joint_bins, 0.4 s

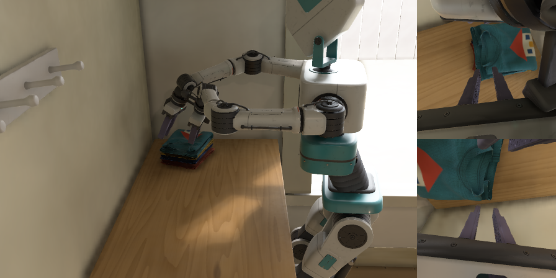R joints 98 9 -108 54 -97 65 60, 707 -97 146, 46 -6 -89, 18 98 2, 30. L joints 91 12 -92 81 -103 63 -113, 571 -73 147, 35 -33 -88, -16 -94 29, 28. Torso joints 334. Base. Camera 81 1556 887, 23 -89 -40, -97 -24 -4

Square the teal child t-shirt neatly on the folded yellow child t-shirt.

129 128 128 128 128 129 127 60 130 125 128 126 129 132 128 57 128 128 128 128
